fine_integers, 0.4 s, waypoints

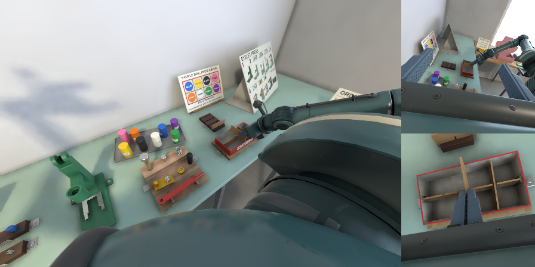R 345 -469 74, 60 1 -80, 1 -100 0, 2. L 500 149 480, -2 -100 -7, -100 2 7, 110. Base. Head -36 45. Camera 95 -48 517, 57 -42 -70, -59 -81 0
34480,-46909,7364,-29759,-81,-9953,159,50019,14946,48027,12755,-12205,11102,11000,0,0,0,-6332,7815

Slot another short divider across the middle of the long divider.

34423,-46865,6250,-29681,-72,-10129,0,50037,14943,48021,12755,-12203,11101,11000,-12,-4,0,-6324,7806
